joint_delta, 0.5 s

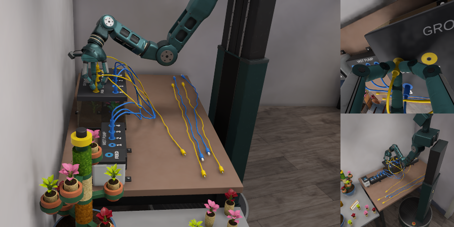R joints 21 24 97 39 -88 156, 537 -52 953, 3 30 -95, -94 -32 -13, 8, tips 0 -13 151, 10 6 150, -10 6 150. Torso joints 722. Base. Camera 954 1228 1529, -46 -77 -45, -88 47 8

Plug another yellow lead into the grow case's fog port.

R490494487483513490521t500529480i467481470m533481470 B500500500
